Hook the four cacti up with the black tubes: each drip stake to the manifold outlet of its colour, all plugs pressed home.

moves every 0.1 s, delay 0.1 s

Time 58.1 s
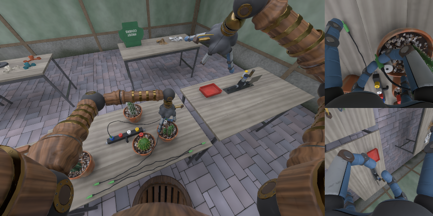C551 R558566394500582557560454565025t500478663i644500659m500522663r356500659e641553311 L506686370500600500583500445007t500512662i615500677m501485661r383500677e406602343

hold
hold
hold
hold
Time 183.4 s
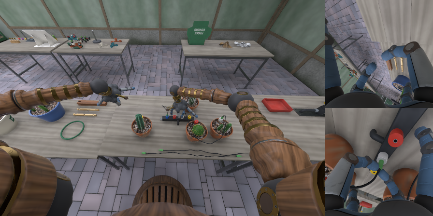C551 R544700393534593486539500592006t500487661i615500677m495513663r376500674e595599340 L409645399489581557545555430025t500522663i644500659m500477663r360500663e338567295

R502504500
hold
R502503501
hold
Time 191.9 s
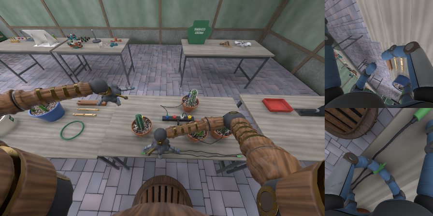C551 R494719320500600500505500600007t500487663i633500667m501514662r363500665e595623326 L409645398489581557545555430025t500522663i644500659m500477663r360500663e337567293

Rt500496500i510500493m499503500r493500494
Ri509500493m499504501r492500493
R501501499r491500492
Rm500501501r494501494
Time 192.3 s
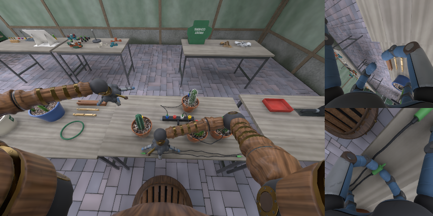C551 R494720320500600500505500600014t500484662i645500659m500517663r358500661e595623326 L409645398489581557545555430025t500522663i644500659m500477663r360500663e338567293

Rt500498501r492501492
Rr495500495
Rr497500497
hold
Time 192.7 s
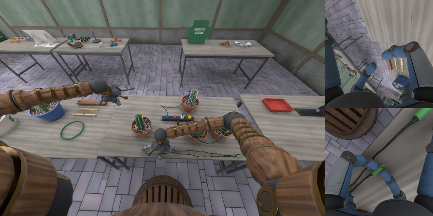C551 R494720320500600500505500600015t500483662i646500658m500517663r357500660e595623326 L409645398489581557545555430025t500522663i644500659m500477663r360500663e337567293

Rt500501501m500497500r498500498
Rt500504501m500495500
Rt500502500m500499499
Rt500502498i499500501m500496497r498500498
Rt500506496i496500503m500491494r501500501
Rt500508495i492500507m500486491r505500504
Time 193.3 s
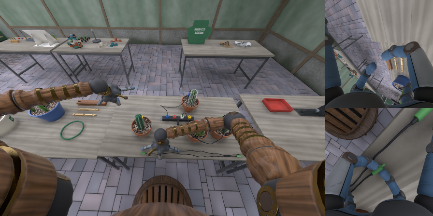C551 R494720320500600500505500600010t500485662i646500658m500515662r357500661e595623326 L409645398489581557545555430025t500522663i644500659m500477663r360500663e337567293

Ri492500507r508500507
Ri492500506r510500507
Ri492500506m500489492
Ri492500506r510500507
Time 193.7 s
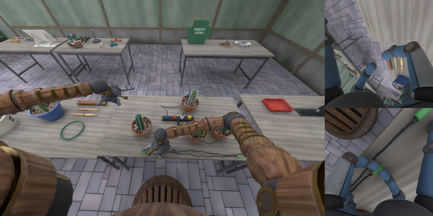C551 R494719320500600500506500600007t500486662i636500666m500513662r361500664e595623326 L409645398489581557545555430025t500522663i644500659m500477663r360500663e337567293

Ri492500505
hold
hold
Ri494500504r502500502
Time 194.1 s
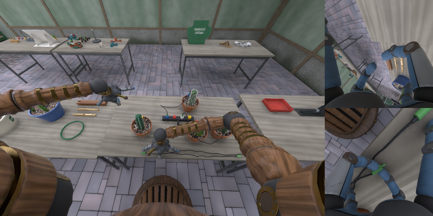C551 R494719320500600500506500600007t500486662i633500668m500513662r365500667e595623326 L409645398489581557545555430025t500522663i644500659m500477663r360500663e337567293

R501501499t500506496i496500503m500491494r500499500
R502500499t500502498i503500498m500497497r495500496
R502500499t500497500i506500496m500504500r495500496
Rt500496501m500505501r488500490
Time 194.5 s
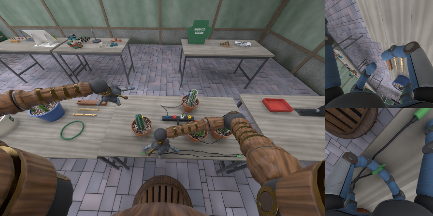C551 R495719320500600500506500600009t500485662i635500667m500514662r364500666e595623326 L409645398489581557545555430025t500522663i644500659m500477663r360500663e338567293

R501501499t500496501i511500491m500505501r488500489
R501501499i507500494
R501502499t500499500i506500495m500501500r496500496
R501502499i503500497r496500496
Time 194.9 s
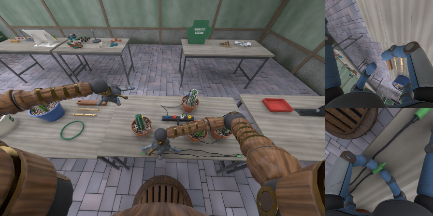C551 R495720320500600500505500600017t500482663i644500659m500519663r356500660e596623326 L409645398489581557545555430025t500522663i644500659m500477663r360500663e337567293

R501502499r496500496
R501502499
Ri503500497
hold
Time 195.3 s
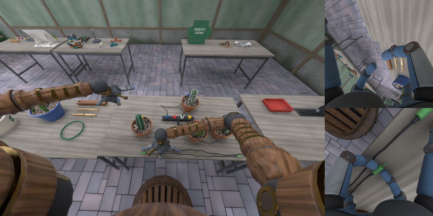C551 R495720320499600500505500600016t500482662i643500660m500518663r356500660e596623326 L409645398489581557545555430025t500522663i644500659m500477663r360500663e337567293

Rt500499502
Rm501500500
Rt500501501i503500497m501497500r498500498
Rt500504501m500495500
hold
Rt500501500i503500497m500499499
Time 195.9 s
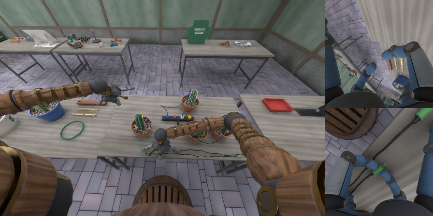C551 R495720320499600500505500600011t500484663i643500661m500515663r357500661e596623326 L409645398489581557545555430025t500522663i644500659m500477663r360500663e337567293

Rt500503498i502500498m500494496r498500498
Rt500506496i498500502m500489493r502500502
Rt500508495i494500505m500487492r506500505
Ri492500506r508500506
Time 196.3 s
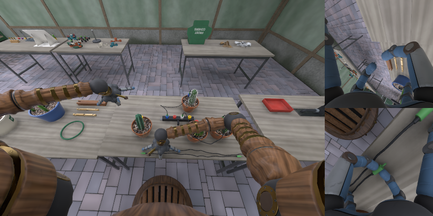C551 R495720319499600500505500600008t500485662i640500663m500513662r359500662e596623326 L409645398489581557545555430025t500522663i644500659m500477663r360500663e337567293

Ri492500506r509500507
Ri493500505r509500506
Ri492500505r508500506
Ri494500504m500491493r506500504
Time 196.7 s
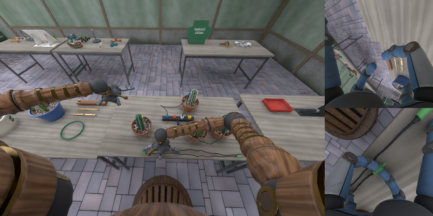C551 R495720320500600500505500600007t500486662i636500666m500513662r363500665e596623326 L409645398489581557545555430025t500522663i644500659m500477663r360500663e338567293

R501500500t500505497i498500502m500492494r503500502
R501498500t500502499i505500496m500497498r494500495
R501498503t500500501i509500493m500501500r494500495
R501499507i509500493r489501491
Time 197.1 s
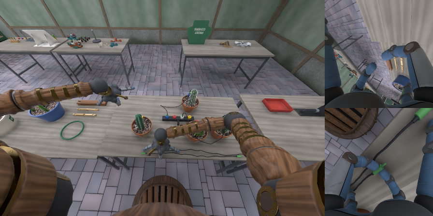C551 R495719320500600500505500600008t500485663i637500665m500514663r364499666e596623326 L409645398489581557545555430025t500522663i644500659m500477663r360500663e337567293

R501499510i507500494r491501492
R501500511m500499500
R502502509r496500496e499496503
R501503505i503500497r496500496
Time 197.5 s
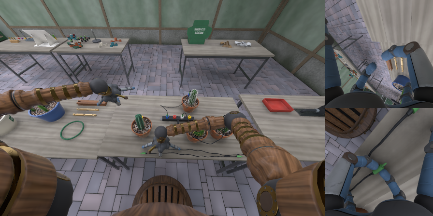C551 R495719325500600500506500600011t500485664i644500660m500515663r357500660e596622327 L409645398489581557545555430025t500522663i644500659m500477663r360500663e337567293

R501502502t500502499r495500496
R501502500r495501495
Rm500498499
R501502499r499500499
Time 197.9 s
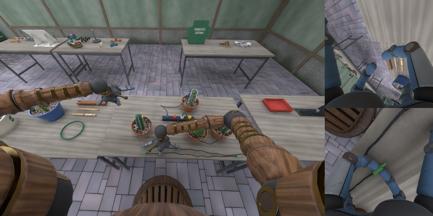C551 R495720326500600500506500600009t500485663i644500660m500515663r353500657e596622327 L409645398489581557545555430025t500522663i644500659m500477663r360500663e338567293

Rr501500501
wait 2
Rt500503498i501500499m500495497r502500502
Rt500506496i498500502m500491494r507500506
Rt500508494i494500505m500488491r507500506
Ri492500507r507500506
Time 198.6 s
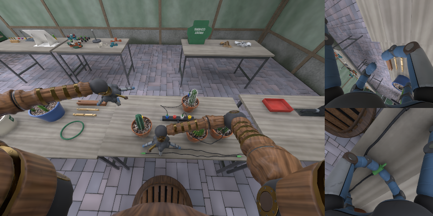C551 R495720326500600500505500600008t500486662i641500662m500514662r355500658e596622327 L409645398489581557545555430025t500522663i644500659m500477663r360500663e337567293

Ri491500507r508500506
Ri491500506
Ri492500506
hold
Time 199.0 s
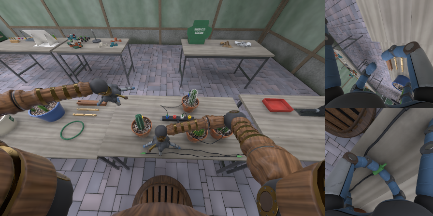C551 R495720326499600500505500600007t500486662i635500667m500514662r356500659e596622327 L409645398489581557545555430025t500522663i644500659m500477663r360500663e337567293

hold
R501500499
R501497499
R502490499500504500500i495500504r508500506
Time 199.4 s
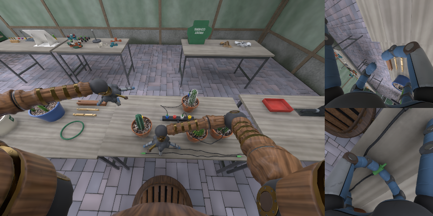C551 R495719326499600500505500600007t500486662i633500668m500514662r358500661e596621327 L409645398489581557545555430025t500522663i644500659m500477663r360500663e337567293

R503482500501508500500r508500506
R507475503505515502500r508500506
R512471508508522505500i499500501r508500505e525501487
R518472513511525509500i498500501r508500505e536503478
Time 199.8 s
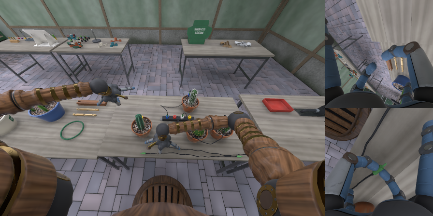C551 R498709328496600507527494596007t500486662i629500671m500514662r368500668e603621323 L409645398489581557545555430025t500522663i644500659m500477663r360500663e338567293

R522475518515525511500i499500500r508500505e541506470
R524477521516523513500r508500505e542507465
R525478526516521513500r508500504e540506463
R525476533513519512500r509500504e534504466
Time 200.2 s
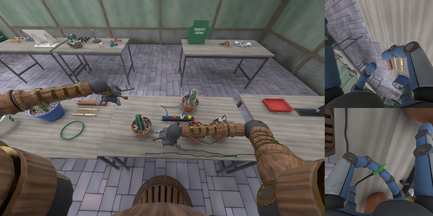C551 R507699339484593532561484577007t500486662i623500675m500514662r378500674e621624308 L409645398489581557545555430025t500522663i644500659m500477663r360500663e337567293

R523472540510518511500e525502473
R521470543502519508500e512499489
R520469542493520504500e500495505
R518470538486520502500e490492517
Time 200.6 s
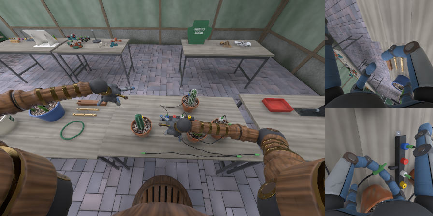C551 R516686358485591539583490556007t500486662i622500675m500514662r384500676e627624303 L409645398489581557545555430025t500522663i644500659m500477663r360500663e337567293

R516473533482520500500e484491524
R515477532480522499500e478490529
R514481533480524498500e474488532
R512490538482524497500e471489532
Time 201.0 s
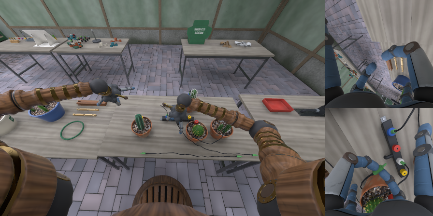C551 R523676371494599514597502526007t500486662i622500675m500514662r384500676e619619314 L409645398489581557545555430025t500522663i644500659m500477663r360500663e337567293

R510500544486522497500e469490529
R507510545492517498500e472493523
R505517542497512499500e476495518
R503515531500506499500
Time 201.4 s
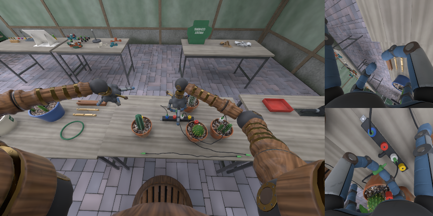C551 R526680390499600499600501499007t500486662i622500675m500514662r384500676e608616324 L409645398489581557545555430025t500522663i644500659m500477663r360500663e337567292

R502509518502502499500
R502504507
R501501501
R501500499
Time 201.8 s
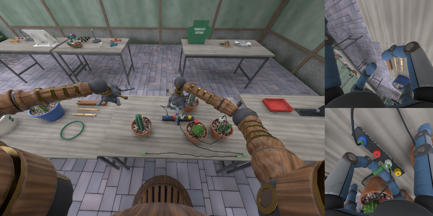C551 R527682395500600500600500497007t500486662i622500675m500514662r384500676e605616326 L409645398489581557545555430025t500522663i644500659m500477663r360500663e337567292

hold
hold
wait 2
R502500499
hold
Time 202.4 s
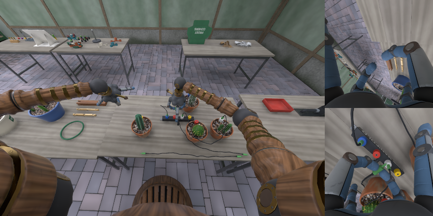C551 R527682395500600500600500497007t500486662i622500675m500514662r384500676e605616325 L409645398489581557545555430025t500522663i644500659m500477663r360500663e337567292

hold
hold
R500506504
R499515509
R499528508e488507502
